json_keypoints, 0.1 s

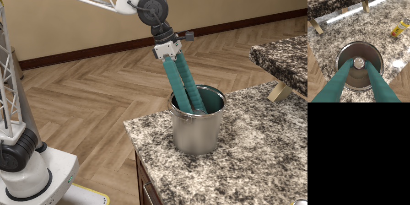R 787 206 97, 38 1 -92, 3 -100 0, 65. Camera 960 -567 726, -33 75 -58, 92 38 -3
{"arm": {"points": [741.0, 204.3, 207.4, 785.4, 247.8, 96.4, 788.1, 163.3, 96.6]}}

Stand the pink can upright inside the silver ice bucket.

{"arm": {"points": [741.4, 204.4, 202.4, 785.6, 243.3, 91.3, 788.1, 168.0, 91.4]}}
